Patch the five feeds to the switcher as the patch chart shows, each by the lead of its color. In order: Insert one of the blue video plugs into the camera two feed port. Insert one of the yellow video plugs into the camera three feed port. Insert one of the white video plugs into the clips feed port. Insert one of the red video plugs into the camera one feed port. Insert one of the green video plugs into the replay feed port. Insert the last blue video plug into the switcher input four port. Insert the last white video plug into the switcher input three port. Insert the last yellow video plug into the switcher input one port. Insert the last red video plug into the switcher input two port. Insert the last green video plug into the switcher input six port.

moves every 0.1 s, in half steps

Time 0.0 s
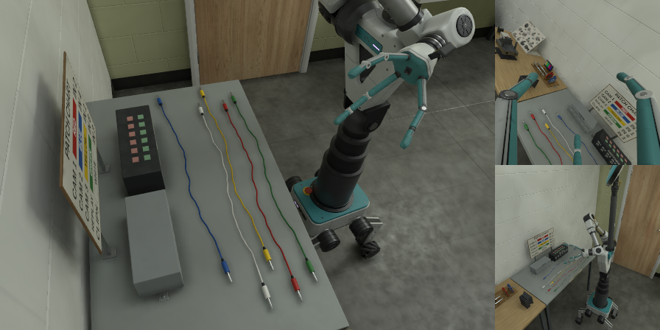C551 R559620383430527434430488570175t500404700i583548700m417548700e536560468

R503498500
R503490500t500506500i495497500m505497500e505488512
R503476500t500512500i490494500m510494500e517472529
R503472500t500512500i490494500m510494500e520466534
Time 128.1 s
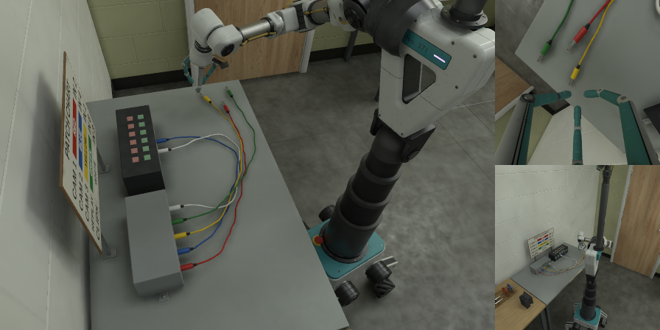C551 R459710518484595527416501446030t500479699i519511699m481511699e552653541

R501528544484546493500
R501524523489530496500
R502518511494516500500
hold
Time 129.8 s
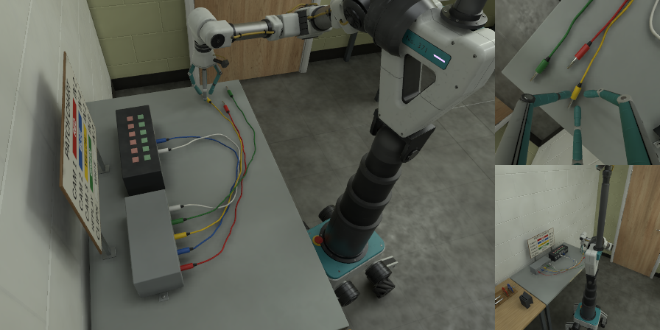C551 R466722517498600503419500441030t500479699i519511699m481511699e556658539

R505528496493486495500
R503524497t500502500i498499500m502499500
R502516499t500504500i496498500m504497500
R504510499t500504500
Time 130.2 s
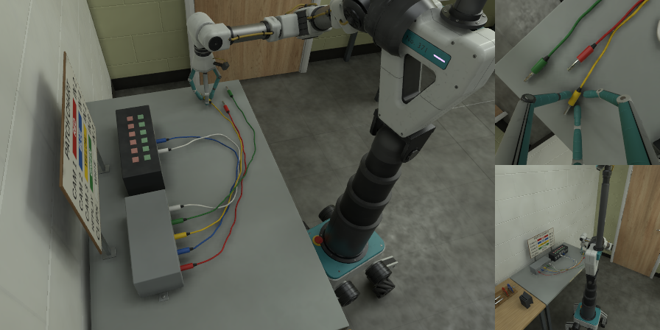C551 R466727516500600500423500436026t500481699i517510699m483510699e556658539

Rt500504500i496498500m504498500
R502500499501500502500t500504500i496498500m504498500
Rt500499500i496498500m504498500
R503500497501500502500t500501500i499499500m502499500
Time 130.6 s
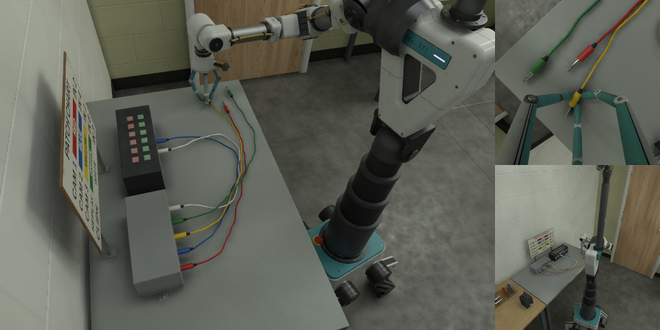C551 R466727516500600500423500436019t500483700i513508700m486508700e556658539

Rt500507497i494496497m507496497
R504500499501500502500t500513496i487492495m513492495
R503500497507498505500t500514495i484490493m516490493
R505498496511494509500i488490495m512490495
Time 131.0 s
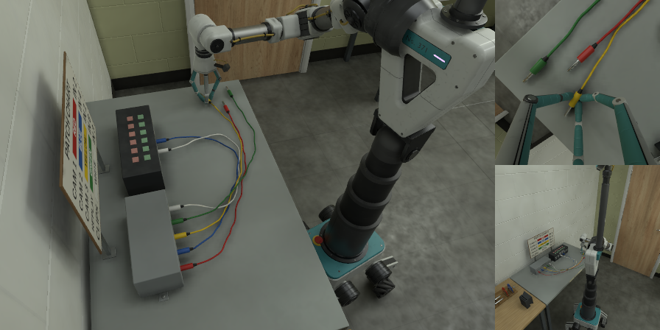C551 R466727516499600502423500436009t500485699i505507697m494507697e557658539

R506500495519490516500t500514496i494490497m507490497
R509502492524486522500i495490497m506490497
R511502491528484526500i495489497m505489496
R511504491529484528500
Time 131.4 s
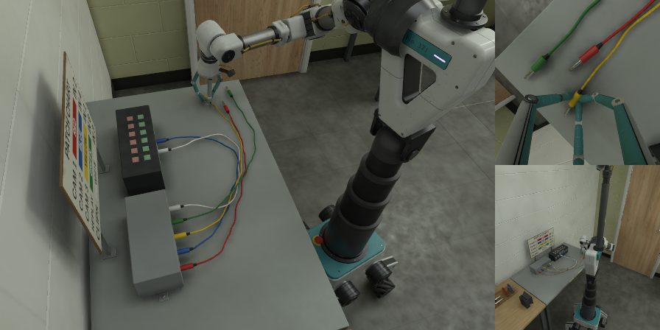C551 R466727516487598514428500431008t500485699i505507697m494506698e561658540

R512506492528484529500i496488497
R510508494526484530500
R512510495526484530500i498488497m506489496
R512512495526484530500
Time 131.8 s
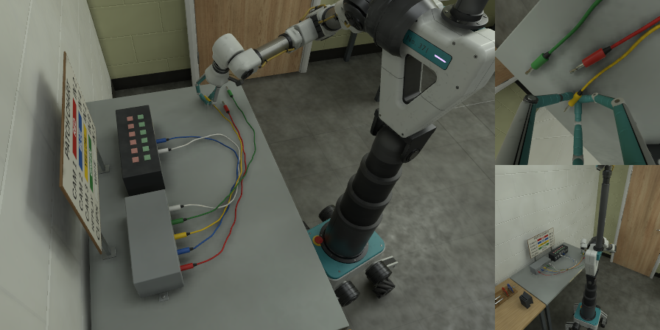C551 R467727516469591527434500425008t500485699i504506697m493506698e569659541

R512512495525484532500
R511514498525482532500t500515495i501488498m506489496
R511514498523482533500e559504495
R511514498522484531500i503488499m506490496e554506493
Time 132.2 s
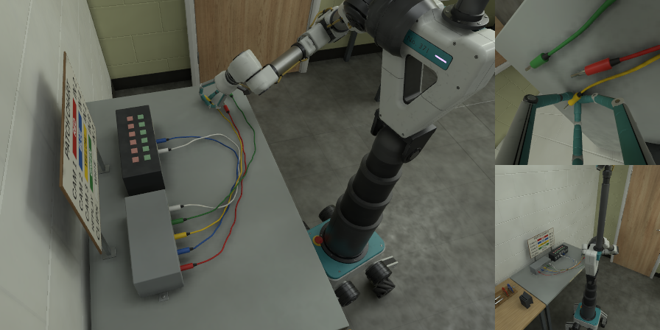C551 R467728516450579536442500419008t500485699i503506696m493505698e578660540

R509504498517488523500
R506492498
R503480500
R501474502m505489496
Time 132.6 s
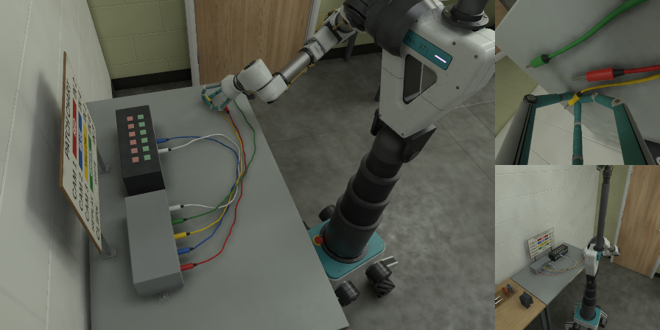C551 R467726516441571538446500416008t500484699i504506696m493505697e583660540

R500478500
hold
Rt500517494i502489499m503489497
hold
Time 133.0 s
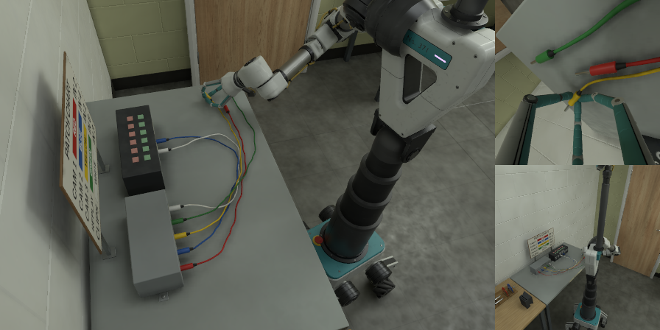C551 R467724516441571538446500416008t500484699i505505697m493505697e583659540

hold
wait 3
R499498498
hold
hold
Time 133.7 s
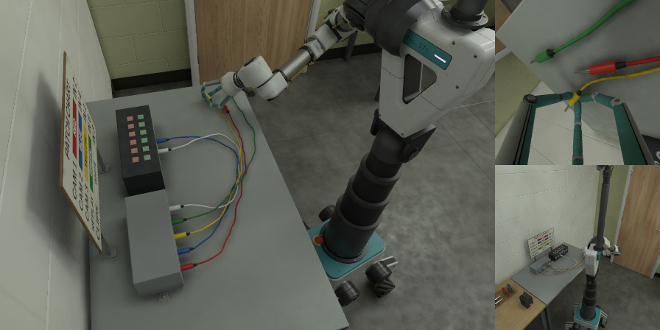C551 R467724516440571538446500416008t500484699i505505697m493505697e583659540

R502498499
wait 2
R500486494499494498500t500528488i491482493m512483493
R501472489496488495500t500536483i483477488m521478487
R499456472494480490500t500537483i483476488
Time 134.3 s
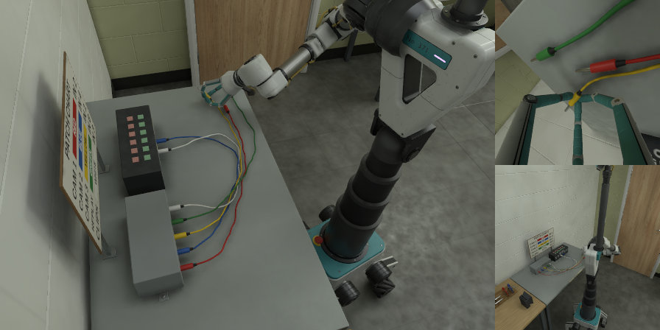C551 R467722515440572536449500414007t500485698i504505697m495505697e583657542

R497448447493474485500t500532486
R493444411493466482500m518477488
R491446382492462481500e419454525
R489454362493460480500
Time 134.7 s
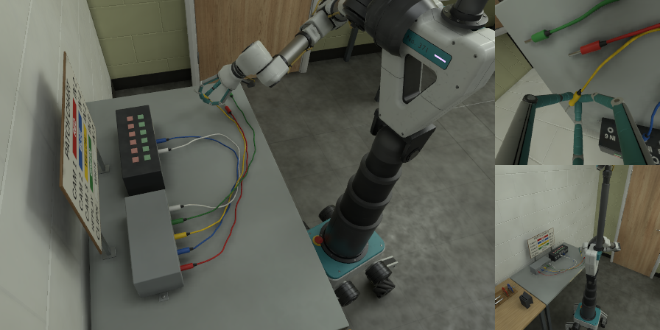C551 R466714502442578522465500406006t500485698i504505697m495505697e575650546

R489464352495462478500i485476489m517477488
R486474349495464478500
R486480349496464480500
R485486360497466481500i486475489m516477489e354456475
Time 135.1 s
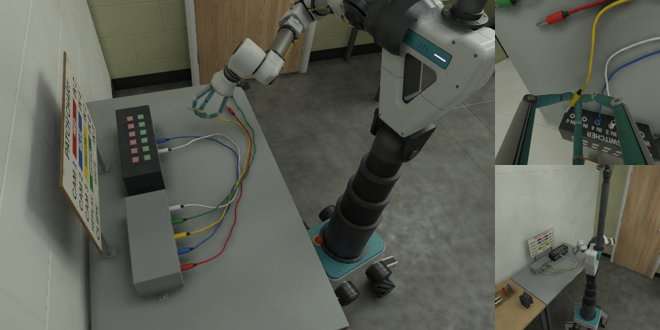C551 R464710476448585508486500401006t500485698i505505697m495505697e551645545

R487490374498470483500
R485494384498472483500e412522446
R484500380498472483500t500533485i487476489m514476489e442582420
R482504368498470483500e445600402
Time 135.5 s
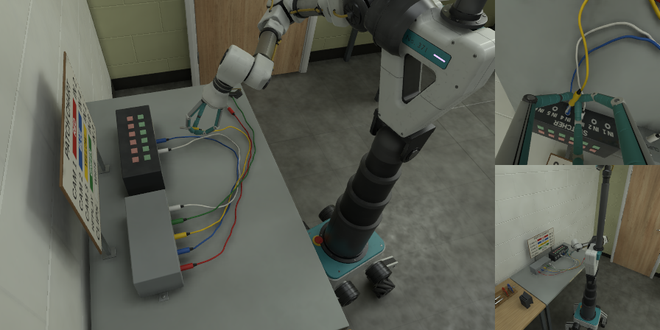C551 R462710455457590500503501400006t500484698i505504697m496504697e533647536

R478512358500466482500e433588389
R473520357502462480500i488476490m513476490e422558388
R471528377502462480500e428534401
R472530406501468483500
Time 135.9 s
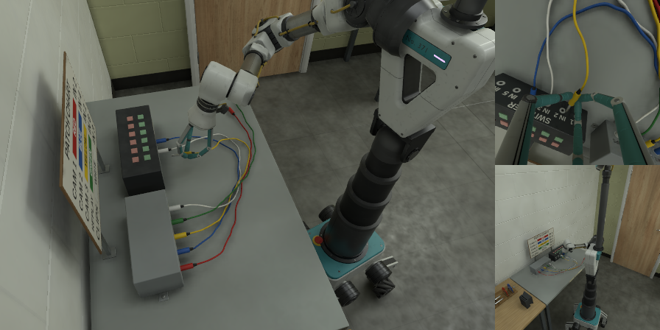C551 R458714431469595493523500403006t500484698i505504697m495504697e521660517

R479528442501480489500
R485522468
R494514487t500534485m512476490
R498506494
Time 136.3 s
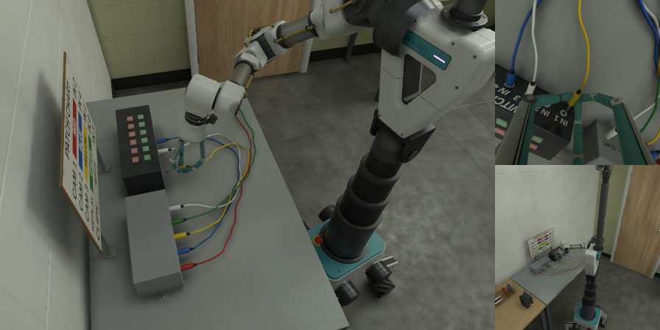C551 R455718423474596491532500405006t500484698i505504697m495504697e517662509

hold
hold
hold
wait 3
R504496502
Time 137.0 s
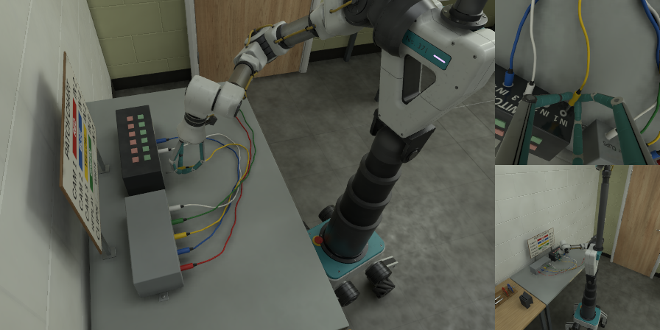C551 R455719423474596491532499405006t500484698i505504697m495504697e517663509

hold
hold
hold
hold
R500498497501502502500
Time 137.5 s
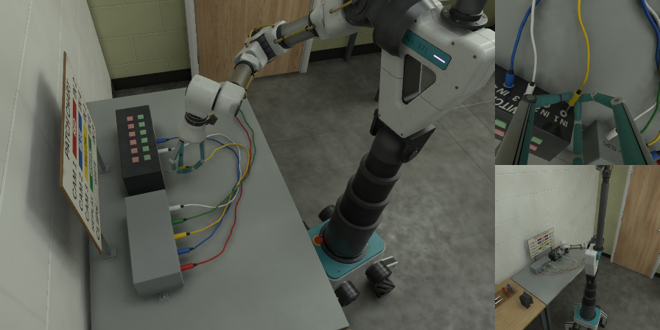C551 R455719423474596491532499405006t500484698i505504697m495504697e517663509

R498500494501508502500
R493500492503512500500t500535484m511477490
R492500494
R488498495
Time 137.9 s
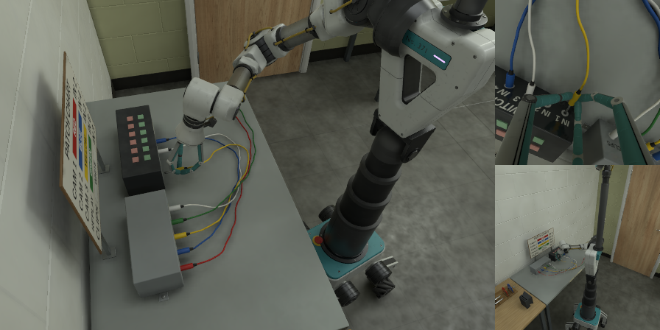C551 R453719422474596493527501404006t500484698i505504697m495504697e516664507

R489498496
R489498496
R489498496498500501500
R489498493
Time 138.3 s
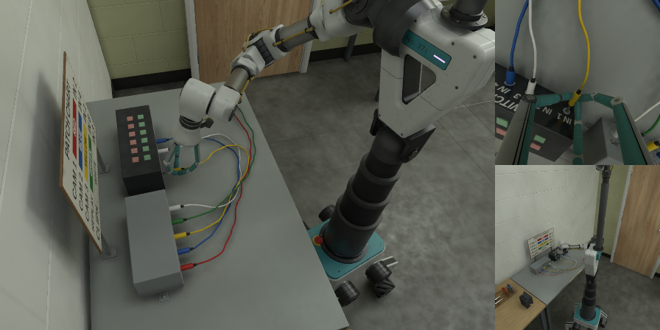C551 R451719422473596493527500404006t500484698i505504697m495504697e515664505

R490496495498500504500
R490498495498500507500
R490498495499500508500
R489498496498500510500
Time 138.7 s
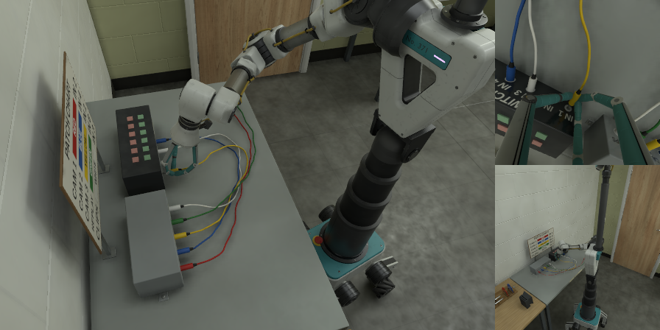C551 R449719421470595492527500404006t500484698i505504697m495504697e515664505

R488498495
R489498496498500507500
Rm510477491
hold
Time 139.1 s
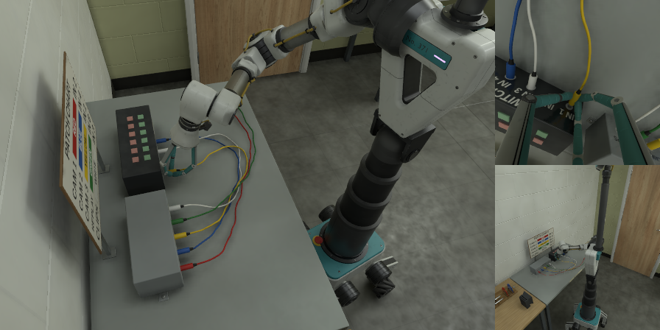C551 R448720421468594491527500404006t500484698i505504697m496504697e516665505

hold
R499496498t500527489i487487493m511488494
R502498499501500502500t500509497i497494498m503494498
Rt500499500i501500500m499500500
R506498500501498502500t500498500
